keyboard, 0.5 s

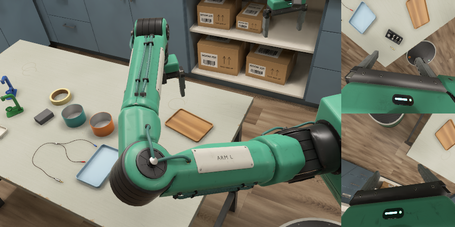R 317 633 1016, 0 100 0, -98 0 -20, 110. L -91 635 724, 0 100 0, 98 0 21, 110. Camera 968, -7 70 71, 99 10 0

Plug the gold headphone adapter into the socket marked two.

R> a6 f3 s2 k1 j2 x72 L> a1 f21 s8 q5 x70
